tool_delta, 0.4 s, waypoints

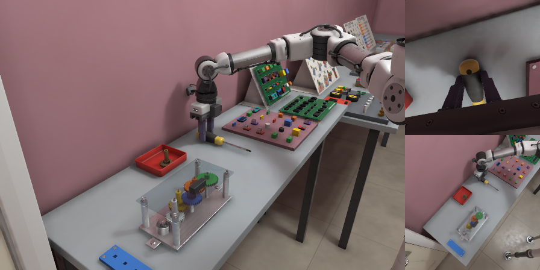R 15 455 919, 1 100 -1, 60 0 80, 32. Base. Camera 1275, 0 44 90, 100 -1 0

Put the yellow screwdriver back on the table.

R500500505500500501528 B500500500
